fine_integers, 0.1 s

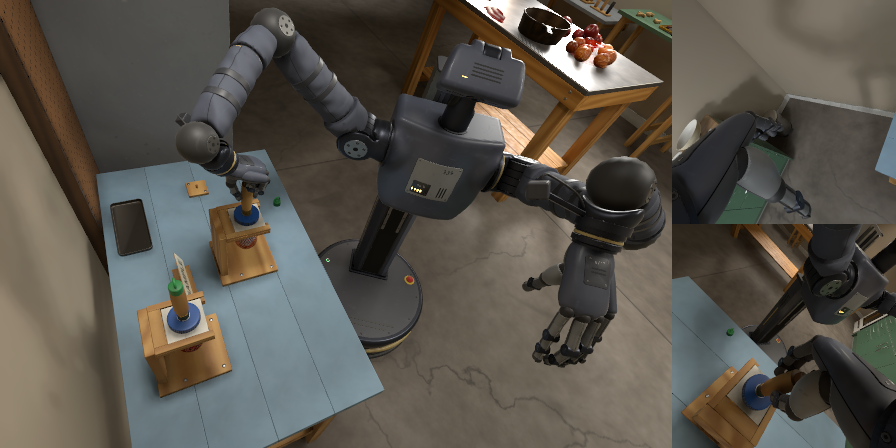R 323 -450 266, 0 0 -100, -73 68 0, 19, tips 15 30 124, 24 62 125, 6 65 125, -10 42 56, -22 41 51. L 594 85 450, 0 0 -100, -100 0 0, 96, tips 15 12 123, 21 -106 124, 4 -106 125, -13 -107 122, -28 -104 102. Base. Camera 904 -267 915, -65 4 -76, -16 97 19
32288,-45015,26586,12560,-28768,0,1881,1507,2956,12385,2409,6223,12452,620,6451,12491,-984,4203,5622,-2153,4137,5144,59391,8550,45001,22210,-22210,-5,9600,1505,1196,12310,2112,-10564,12424,395,-10618,12530,-1256,-10691,12154,-2815,-10437,10222,0,0,0

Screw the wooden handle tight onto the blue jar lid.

32302,-45027,26469,5902,-30830,-11,384,1679,4722,11809,2266,5445,12192,581,5471,12112,-994,4226,5587,-2113,4138,5144,59382,8533,45032,22201,-22225,-1,9600,1504,1196,12309,2112,-10564,12424,395,-10618,12530,-1257,-10691,12154,-2816,-10437,10222,4,3,1
